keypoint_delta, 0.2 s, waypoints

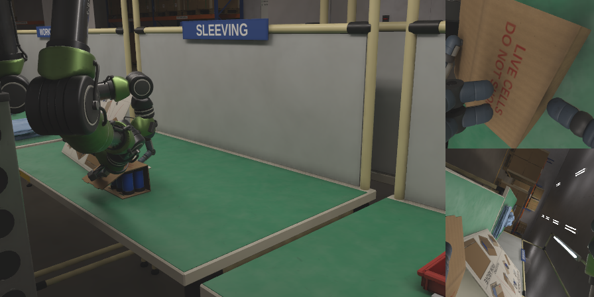R -396 352 1265, -79 10 60, -36 -87 -33, 126, tips 0 -76 146, 12 74 146, -12 74 146. L -284 402 1366, -28 87 -40, 49 49 72, 45, tips 0 32 129, 12 -30 131, -12 -30 131. Base. Camera 485, -1 26 97, 100 3 0

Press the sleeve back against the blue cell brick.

R492518498506504501513494522t500495498i500499500m500499500 L497500497502503504498499497t500499500i500500500m500500500 B500500500
